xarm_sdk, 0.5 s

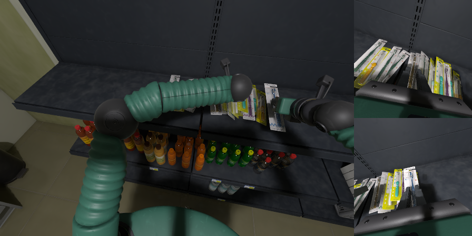R 581 -284 122, 79 0 -61, 0 -100 0, 15. L 648 -69 97, 75 7 -66, 12 -99 3, 22. Base. Head 10 51. Camera 108 12 543, 61 12 -78, 18 -98 0
right.set_servo_cartesian([581.3, -283.9, 121.9, 179.6, -52.1, 0.4])
right.set_gripper_position(114)
left.set_servo_cartesian([647.8, -69.2, 96.7, 177.7, -48.8, 8.4])
left.set_gripper_position(168)
base.move(0.0, 0.0, 0.0)
head.move(10.5, 51.2)

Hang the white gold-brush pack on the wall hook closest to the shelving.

right.set_servo_cartesian([581.4, -284.0, 121.8, 179.5, -52.1, 0.5])
right.set_gripper_position(78)
left.set_servo_cartesian([669.8, -70.3, 70.7, 177.8, -48.7, 8.4])
base.move(0.0, 0.2, 0.0)
